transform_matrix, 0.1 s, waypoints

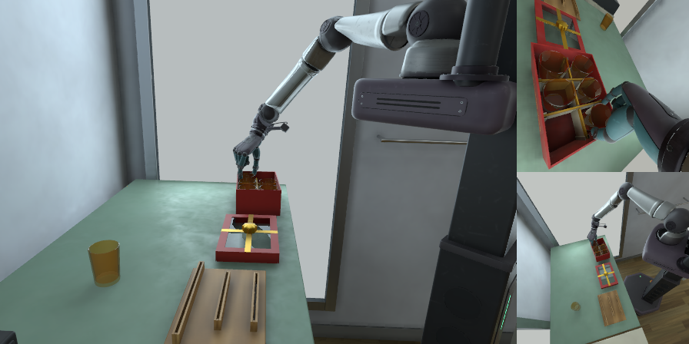R 613 21 887, 2 1 -100, -8 100 0, 35, tips 14 12 124, 15 79 126, 6 45 62, -10 43 56, -22 41 51. Base. Camera -215 745 1210, 70 -66 -28, -68 -74 3
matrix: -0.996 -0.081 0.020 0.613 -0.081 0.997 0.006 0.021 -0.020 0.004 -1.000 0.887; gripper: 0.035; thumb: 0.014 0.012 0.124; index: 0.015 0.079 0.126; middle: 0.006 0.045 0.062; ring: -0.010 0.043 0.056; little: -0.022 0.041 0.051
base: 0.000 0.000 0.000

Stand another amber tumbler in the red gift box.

matrix: -0.997 -0.081 0.020 0.613 -0.081 0.997 0.006 0.021 -0.020 0.004 -1.000 0.887; gripper: 0.041; thumb: 0.014 0.009 0.124; index: 0.015 0.082 0.126; ring: -0.011 0.043 0.056; little: -0.021 0.041 0.051
base: -0.001 0.000 0.000
